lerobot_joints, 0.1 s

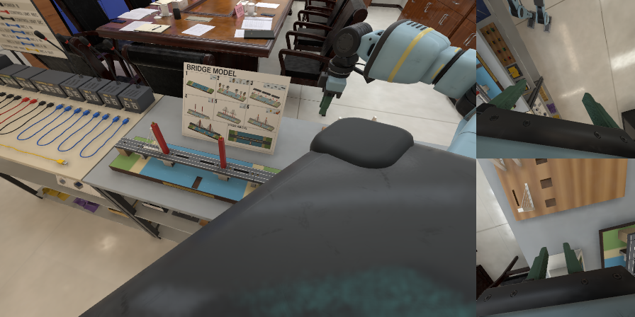R joints 96 91 -80 91 90 -89 -33, 369 -613 1005, 0 0 -100, -55 83 0, 30. L joints 127 65 -81 121 -68 109 -119, 358 303 1181, 0 0 -100, 0 100 0, 110. Torso joints 478. Base. Head -38 51. Camera 123 -47 1393, 50 -39 -78, -61 -79 0
{"right_j1.pos": 95.7, "right_j2.pos": 90.7, "right_j3.pos": -80.1, "right_j4.pos": 90.9, "right_j5.pos": 90.4, "right_j6.pos": -88.7, "right_j7.pos": -33.4, "right_grip.pos": 27, "left_j1.pos": 126.7, "left_j2.pos": 64.7, "left_j3.pos": -80.7, "left_j4.pos": 120.9, "left_j5.pos": -67.7, "left_j6.pos": 108.6, "left_j7.pos": -119.3, "left_grip.pos": 100, "t1.pos": 477.7, "forward.pos": 0.0, "left.pos": 0.0, "turn_left.pos": 0.0, "pan.pos": -37.9, "tilt.pos": 51.1}

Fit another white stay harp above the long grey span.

{"right_j1.pos": 93.2, "right_j2.pos": 92.7, "right_j3.pos": -80.6, "right_j4.pos": 83.2, "right_j5.pos": 91.0, "right_j6.pos": -86.0, "right_j7.pos": -42.6, "right_grip.pos": 27, "left_j1.pos": 126.7, "left_j2.pos": 64.6, "left_j3.pos": -80.8, "left_j4.pos": 120.8, "left_j5.pos": -67.8, "left_j6.pos": 108.6, "left_j7.pos": -119.3, "left_grip.pos": 100, "t1.pos": 477.7, "forward.pos": -0.2, "left.pos": -0.1, "turn_left.pos": 0.0, "pan.pos": -37.9, "tilt.pos": 51.1}
